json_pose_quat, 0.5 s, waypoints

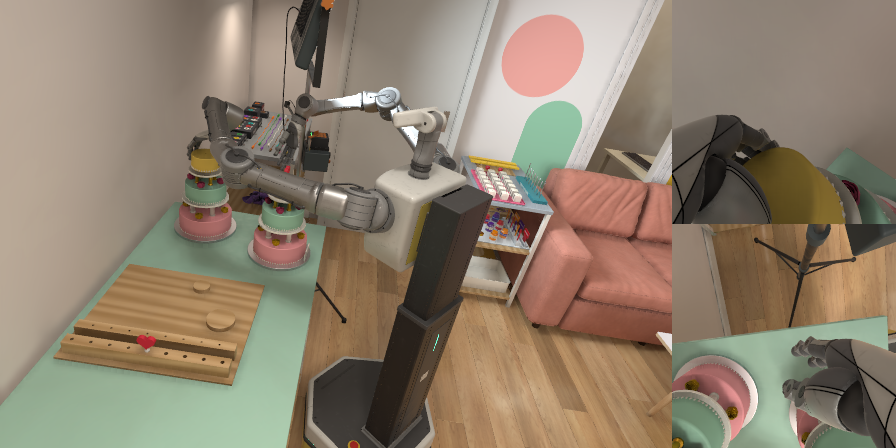R 734 25 341, 8 91 -41, -4 -41 -91, 45, tips 26 88 116, 35 145 115, 6 155 121, -23 146 116. L 833 265 306, 0 0 -100, -90 -44 0, 104, tips 9 9 131, 25 -112 134, 7 -110 136, -11 -109 132. Base. Camera -584 1141 1027, 55 -67 -50, -71 -69 15
{"right": {"position": [0.734, 0.025, 0.341], "rotation": [0.542, -0.839, 0.037, -0.024], "gripper": 0.045, "thumb": [0.026, 0.088, 0.116], "index": [0.035, 0.145, 0.115], "middle": [0.006, 0.155, 0.121], "ring": [-0.023, 0.146, 0.116]}, "left": {"position": [0.833, 0.265, 0.306], "rotation": [0.002, 0.848, -0.530, 0.001], "gripper": 0.104, "thumb": [0.009, 0.009, 0.131], "index": [0.025, -0.112, 0.134], "middle": [0.007, -0.110, 0.136], "ring": [-0.011, -0.109, 0.132]}, "base": [0.000, 0.000, 0.000]}

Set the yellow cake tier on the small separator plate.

{"right": {"position": [0.734, 0.025, 0.342], "thumb": [0.026, 0.089, 0.116]}, "left": {"position": [0.833, 0.265, 0.296], "rotation": [0.001, 0.848, -0.530, 0.002], "gripper": 0.089, "thumb": [0.000, 0.001, 0.131], "index": [0.024, -0.104, 0.136], "middle": [0.007, -0.099, 0.136], "ring": [-0.010, -0.107, 0.132]}}
